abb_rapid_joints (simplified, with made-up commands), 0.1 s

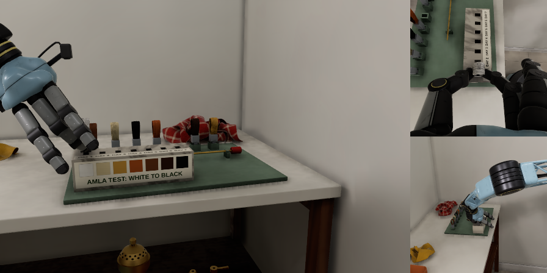R joints -29 84 -57 104 -128 -30 -28, 613 -312 101, -17 -58 -79, -96 27 1, 13, tips 0 -21 175, 30 99 175, 0 16 178, -30 100 174. Torso joints 708. Camera -51 -203 246, 85 -49 -22, -50 -87 0
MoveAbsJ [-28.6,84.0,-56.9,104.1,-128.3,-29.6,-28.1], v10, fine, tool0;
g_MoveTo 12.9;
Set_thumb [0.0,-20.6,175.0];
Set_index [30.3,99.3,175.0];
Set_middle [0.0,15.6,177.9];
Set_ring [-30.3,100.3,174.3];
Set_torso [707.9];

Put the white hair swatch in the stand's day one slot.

MoveAbsJ [-28.5,84.2,-56.7,104.0,-128.2,-29.4,-28.1], v30, fine, tool0;
g_MoveTo 14.1;
Set_thumb [0.0,-21.5,175.0];
Set_index [30.3,99.2,175.1];
Set_middle [0.0,16.2,177.6];
Set_ring [-30.3,99.9,174.5];
